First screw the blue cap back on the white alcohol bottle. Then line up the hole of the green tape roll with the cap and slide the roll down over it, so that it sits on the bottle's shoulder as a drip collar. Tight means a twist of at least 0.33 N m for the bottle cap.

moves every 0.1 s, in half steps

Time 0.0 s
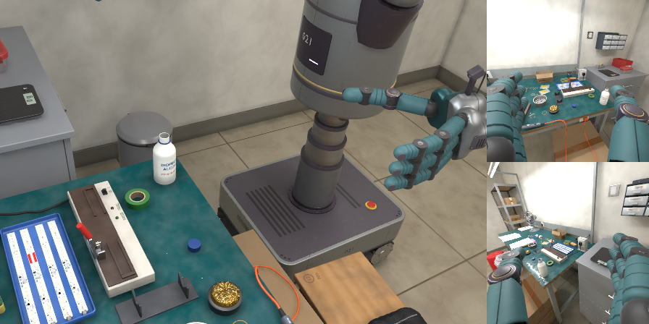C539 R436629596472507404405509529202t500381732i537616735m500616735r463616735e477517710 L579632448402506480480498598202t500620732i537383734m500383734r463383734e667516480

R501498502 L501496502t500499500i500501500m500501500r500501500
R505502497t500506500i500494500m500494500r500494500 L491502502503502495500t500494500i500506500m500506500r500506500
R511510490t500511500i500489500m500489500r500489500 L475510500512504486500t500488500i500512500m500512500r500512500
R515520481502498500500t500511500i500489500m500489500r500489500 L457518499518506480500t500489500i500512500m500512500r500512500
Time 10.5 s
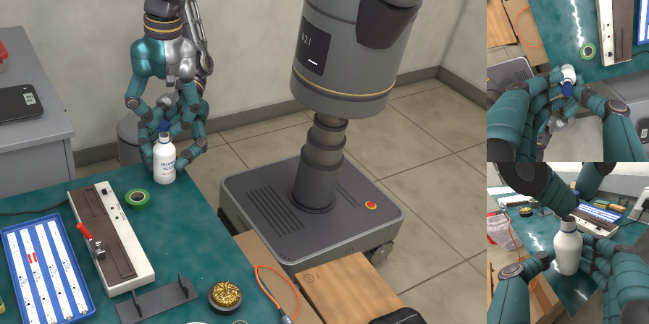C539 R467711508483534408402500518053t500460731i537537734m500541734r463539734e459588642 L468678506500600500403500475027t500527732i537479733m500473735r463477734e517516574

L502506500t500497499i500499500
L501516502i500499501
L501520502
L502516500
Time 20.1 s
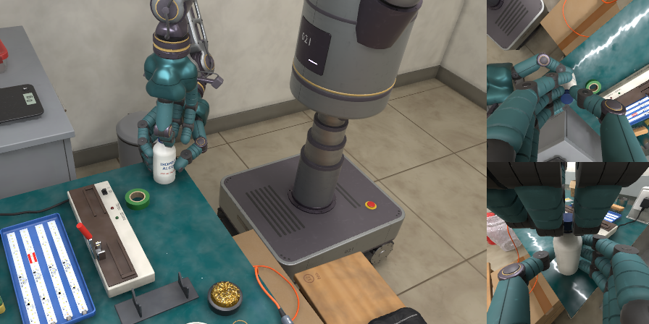C539 R467711508481534408402500520053t500458732i537536734m500540734r463538734e459588642 L473689506500600500481500402010t500518730i537497730m500480734r463481734e546516504

L501496496500530500500
L500496498500532500500
L501496496500532500500
L500496498498526500500
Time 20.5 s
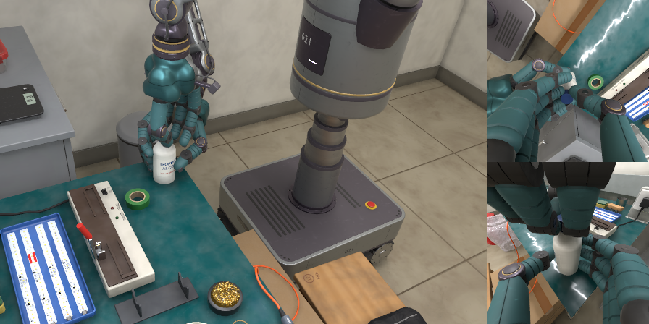C539 R467711508481534408402500520053t500458732i537535733m500539733r463538734e459588642 L472689505500600500462500407010t500518730i537497730m500480734r463481734e548518501

hold
hold
hold
L503496503500496500500t500493497m500506498r500506498
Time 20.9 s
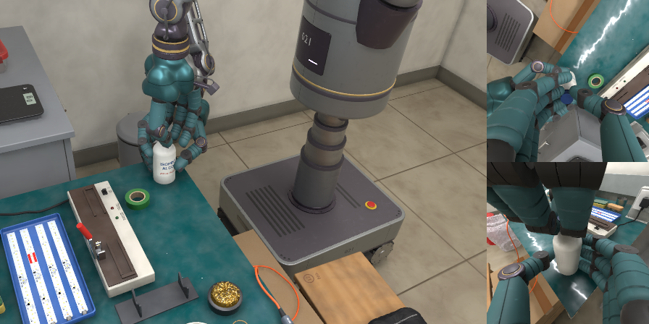C539 R467711508481534408402500520053t500458732i537535733m500539733r463538734e459588642 L472689505499600500460500408010t500518730i537497730m500480734r463481734e548518501

L503496503500490500500t500500499m500501500r500501500
Lt500501500i500499500m500499500r500499500
Lt500501500i500498500m500498500r500498500
L501496502498502500500t500501500i500497500m500497500r500497500
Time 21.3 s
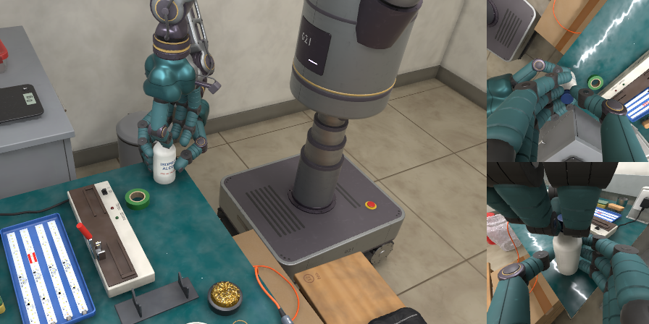C539 R467711508481534408402500520053t500458732i537535733m500540734r463538734e459588642 L472689505499600500465500406013t500520730i537496730m500478734r463480734e548518501

Lt500503500i500496500m500497500r500496500
Lt500511500i500484502m500490500r500490500
Lt500519501i500480502m500485500r500486500
Lt500521501i500479503m500488500r500485500
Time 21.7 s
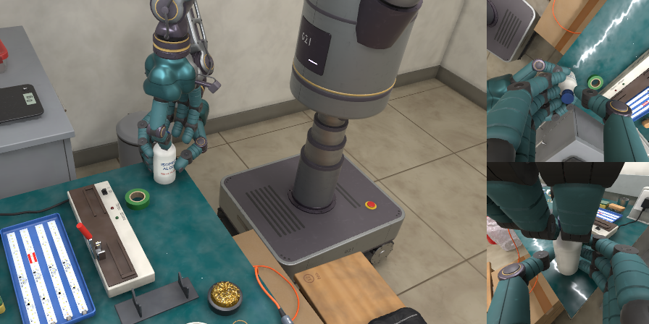C539 R467711508482534408402500519053t500458732i537536734m500540734r463538734e458588642 L472688505500600500465499406038t500532731i537480732m500467734r463469734e548517502

Lt500510501i500482502m500495500r500493500
L500498502t500502500i500489502m500501500
Li500493501r500501500
Lt500498500
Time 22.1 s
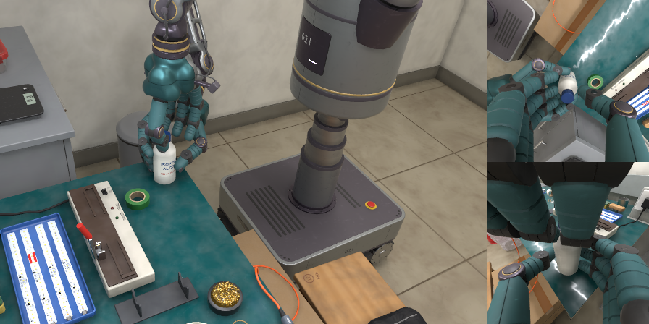C539 R467711508482534408402500519053t500458732i537536734m500540734r463538734e458587642 L472689505500600500465499406045t500539731i537466734m500465734r463464734e548518502

hold
hold
R502496500t500510498i500495499m500495499r500494499 L502488500t500507500i500493500m500493500r500494500
Rt500499500i500499500m500499500r500499500 L502480500500498500500t500512500i500487500m500487500r500488500
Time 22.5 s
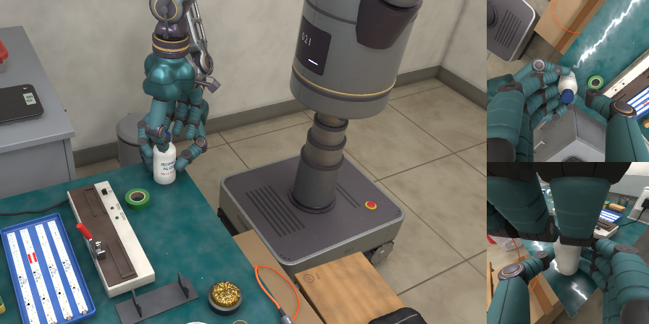C539 R467711508483535408402500519054t500458732i537536734m500540734r463538734e458587642 L472688505500600499465499406050t500541732i537462734m500462734r463462734e548517502

R504494501i500501500m500501500r500501500 L500466500500492500500t500512500
Rt500499500i500502500m500502500r500502500 L500458500500482500500
Rt500499500i500503500m500502500r500502500 L494454492500458500500
R501494502t500498500i500503500m500503500r500502500 L489458485500432500500
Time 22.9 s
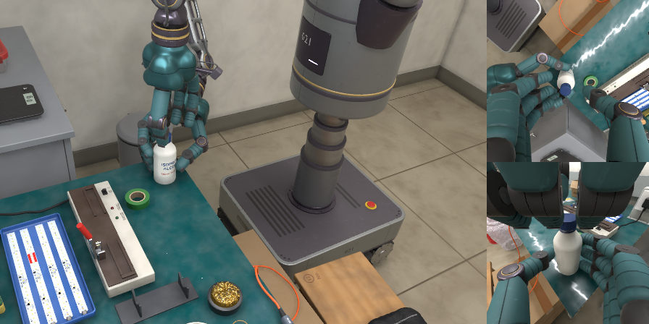C539 R467711508483534408402500518058t500456732i537539734m500542734r463541734e458587642 L471680504499600499485499401069t500550732i537453734m500453734r463453734e550512504

R503488519t500491500i500510500m500509500r500509500 L482470475502406499500
R507482539500500498500t500490499i500511500m500510500r500510500 L477482469502392499500
R508476558504500499500m500506500r500508500 L472492462500384500500
R511470563509500498500i500505500 L470494462498382500500
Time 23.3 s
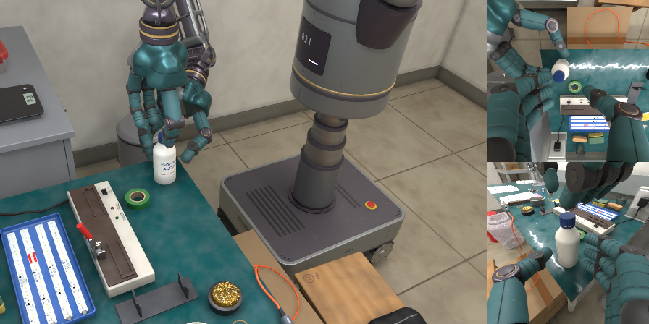C539 R469708516482537409402500519076t500447732i537549734m500551734r463550734e457583646 L466678497500600500558500418070t500551732i537452734m500453734r463453734e546511509

R508462568513498497500t500499500 L468496457498380500500e453520538
R504456567517498496500 L466496454498380501500e453524538
R489450561519498497500 L466496454498382501500e454528536
R479446552519498497500 L468496457495382503500
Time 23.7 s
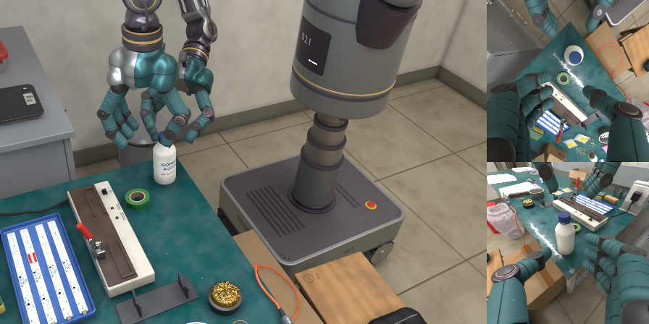C539 R468700529483548414402500519077t500446732i537550734m500551734r463551734e456565650 L459677488501600501600499490070t500551732i537452734m500453734r463453734e538514516

R467442547519498497500e508388525 L468496457495382505500
R464440546519498497500e514388524 L470496462492382508500
R464440546521498497500e519390523 L477498467489382510500
R464440545519498497500e523392522 L482500475488382514500
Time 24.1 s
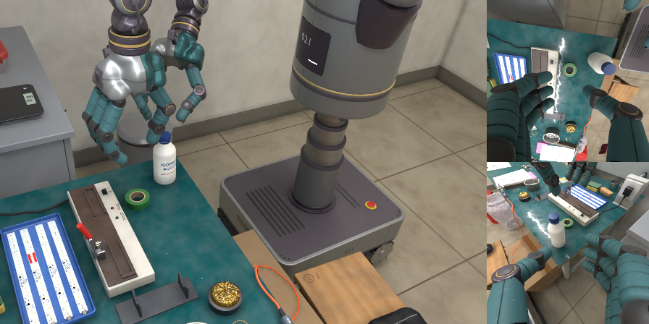C539 R461690539485559421402500519077t500446732i537551734m500551734r463551734e459542655 L453678481499600496573504569070t500551732i537452734m500453734r463453734e530517525

R464440545519498497500e527400523 L488514483488384515500
R464442546519498497500e531406526 L494528490489384518500
R464440545521498497500e534412529 L498544500488384522500
R462440544521500497500e533420533 L502552500490384524500
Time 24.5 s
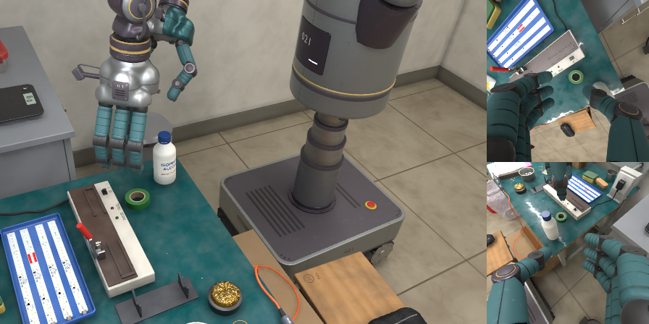C539 R454679549487570429402500518077t500446732i537551734m500551734r463551734e465522660 L451684479494599487497513599070t500551732i537452734m500453734r463453734e522520538

R464442545521500497500e532430537 L505562503492390525500
R463440542519500497500e531440541 L506564501492402525500
R465446541517498498500 L505568503492424523500
R470452536515498498500 L505566503491444518500
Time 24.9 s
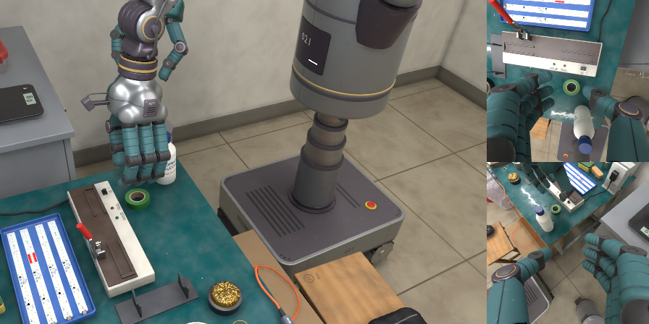C539 R447669558489578439402500518077t500446732i537551734m500551734r463551734e472509668 L451697478491597479435511576070t500551732i537452734m500453734r463453734e514530551

R476462529513498499500 L506560501493466513500
R483468518511500499500 L506552501496482507500
R491482510 L506538500497494503500
L506524500
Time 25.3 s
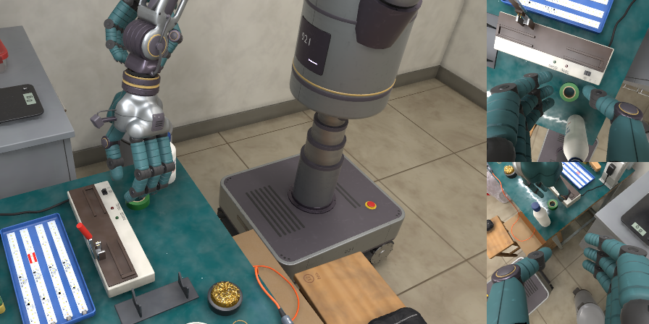C539 R444665562490582444402500518077t500446732i537551734m500551734r463551734e475504674 L451707478490596475425509566070t500551732i537452734m500453734r463453734e511539555

L504510501
R504496499
hold
hold
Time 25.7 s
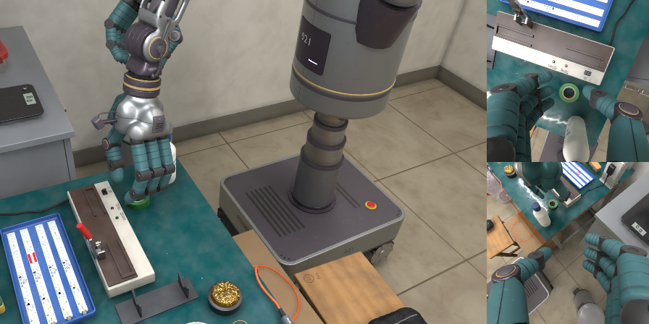C539 R444665562490582443402500518077t500446732i537551734m500551734r463551734e475504674 L451708479490596475426510566070t500551732i537452734m500453734r463453734e510540555

hold
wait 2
R503498497
R505498495 L505496497
hold
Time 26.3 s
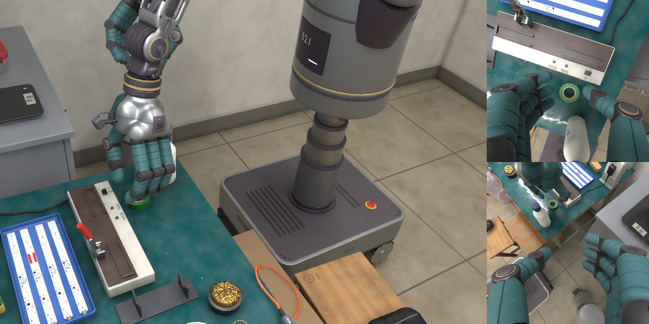C539 R444665561490582443402500518077t500446732i537551734m500551734r463551734e475504673 L451708478490596475426510566070t500551732i537452734m500453734r463453734e510539554

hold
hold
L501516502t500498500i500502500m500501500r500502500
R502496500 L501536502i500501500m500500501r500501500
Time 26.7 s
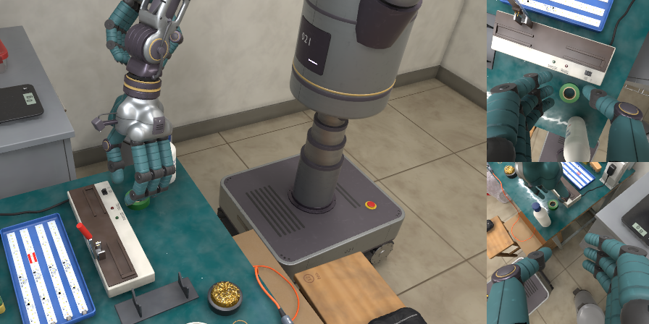C539 R444665561490582443402500518077t500446732i537551734m500551734r463551734e475504673 L451710479490596475426510566069t500550732i537453734m500453734r463453734e510540554

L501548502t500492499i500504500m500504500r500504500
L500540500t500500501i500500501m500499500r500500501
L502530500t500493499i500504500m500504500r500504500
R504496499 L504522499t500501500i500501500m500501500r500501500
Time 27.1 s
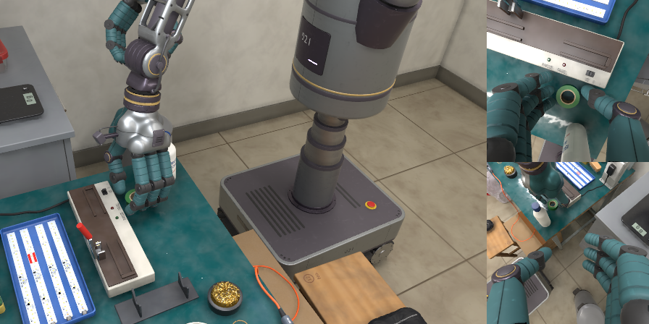C539 R444665561490582443402500518077t500446732i537551734m500551734r463551734e475504673 L451719479490596475426510566063t500546731i537455735m500455734r463456735e509548553

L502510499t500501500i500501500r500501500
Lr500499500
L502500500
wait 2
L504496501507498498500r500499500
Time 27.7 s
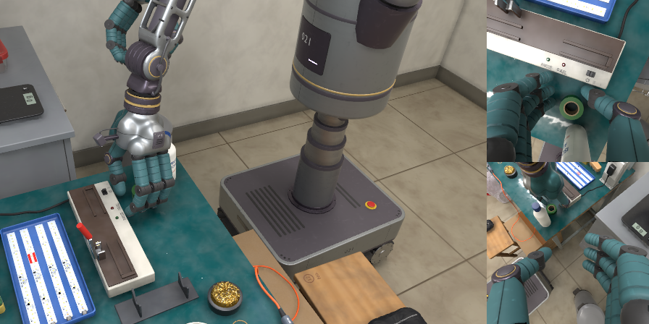C539 R444665561490582443402500518077t500446732i537551734m500551734r463551734e475504673 L451720479490596475426510566063t500546731i537456735m500455734r463456734e509549553

L505494503514496495500t500502501
L508494508518496494500
L510496517520496495500t500501500
L513498522517496496500
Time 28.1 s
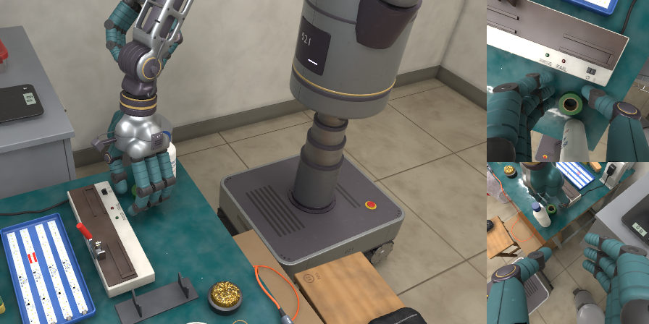C539 R444665561490582443402500518077t500446732i537551734m500551734r463551734e475504673 L452719481495599484424506565065t500548732i537456735m500455734r463455734e510549548

L511502521513498497500t500499500
L509504515
L506504510
hold
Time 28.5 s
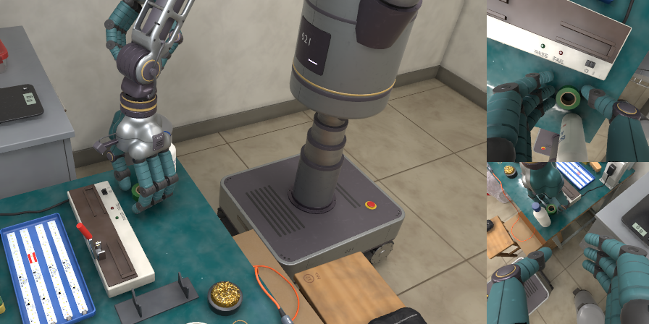C539 R444665561490582443402500518077t500446732i537551734m500551734r463551734e475504673 L454720484496599490424504565063t500547732i537456735m500455734r463455734e511549545

hold
L504500501
Lt500501500
hold
Lt500495500i500505500m500505500r500505500
Lm500510500r500510500
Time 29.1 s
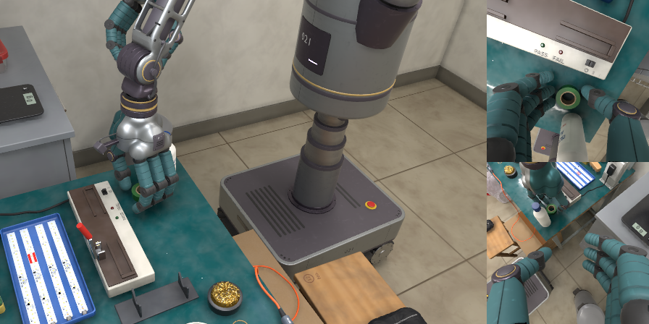C539 R444665561490582443402500518077t500446732i537551734m500551734r463551734e475504673 L454720484496599490424504565063t500547732i537456735m500456734r463455734e511549545

L504498501i500505500m500505500
Lt500495500i500505500m500505500r500504500
Lt500495500i500505500r500503500
Lt500499500i500501500m500499500r500499500
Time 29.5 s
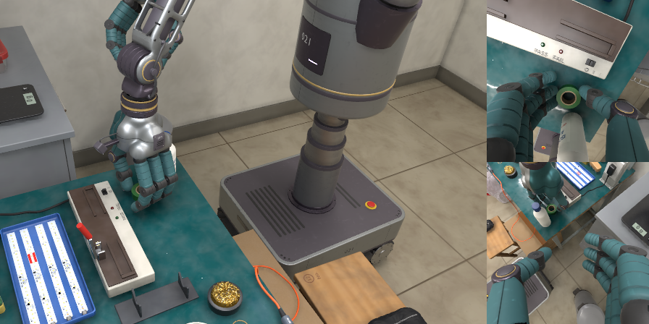C539 R444665561490582443402500518077t500446732i537551734m500551734r463551734e475504673 L454720485497599490424504565050t500541732i537463735m500464734r463463734e511549545

Lt500494498i500502499m500503499r500504499
Lt500486496i500506498m500507498r500508498
Lt500482494i500508497m500509497r500511497
hold
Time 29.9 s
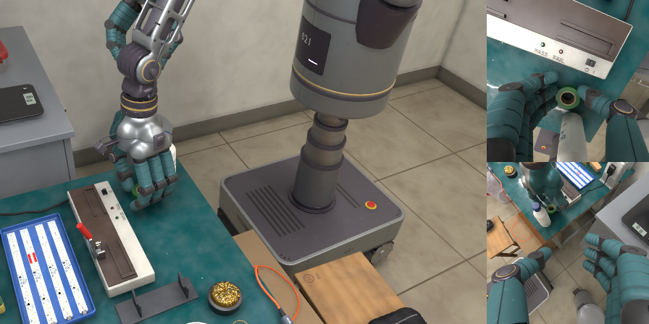C539 R444665561490582443402500518077t500446732i537551734m500551734r463551734e475504673 L454720485497599490424504565045t500537731i537468733m500464734r463463734e511549545

Lt500485496i500505499m500510498r500513497
Lt500487496i500502500
Lt500488497r500512498
Lt500489497i500499501m500509498
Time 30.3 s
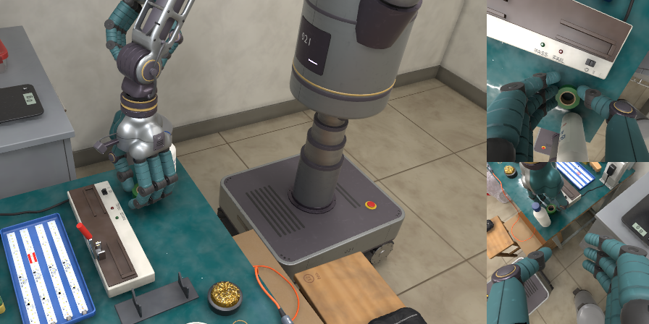C539 R444665561490582443402500518077t500446732i537551734m500551734r463551734e475504673 L454720485497599490424504565044t500537731i537472732m500464734r463463734e511549545

Lt500490498m500508498r500510498
Lt500491498i500498501r500509499
L502484500t500492498m500507499r500508499
L502462500t500492498i500498500m500506499
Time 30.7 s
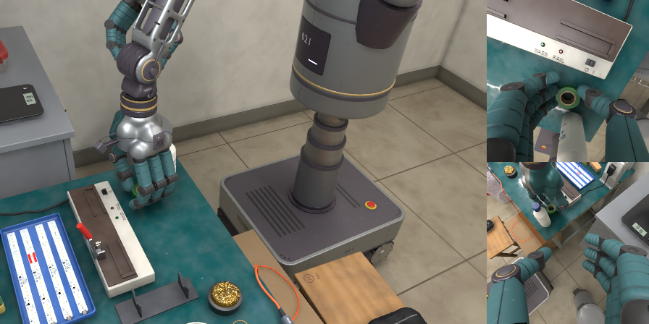C539 R444665561490582443402500518077t500446732i537551734m500551734r463551734e475504673 L454720485497599490424504565045t500538731i537471733m500465734r463463735e511549545

L500428500t500493499m500505499r500509498
L502400499t500494499i500498501r500507498
L502382499t500495499i500498501m500504499
L504376499r500506498
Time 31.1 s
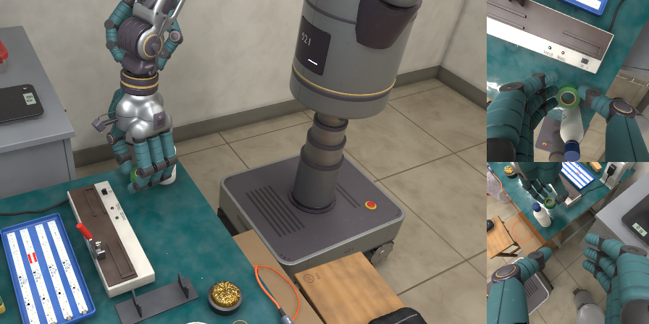C539 R444665561490582443402500518077t500446732i537551734m500551734r463551734e475504674 L454703485495599490424503565045t500538732i537468734m500465734r463463735e514534548

L506378501t500496499i500499500m500503499r500505499
L508380508i500498500
L521404530t500497499r500506498
L540444564
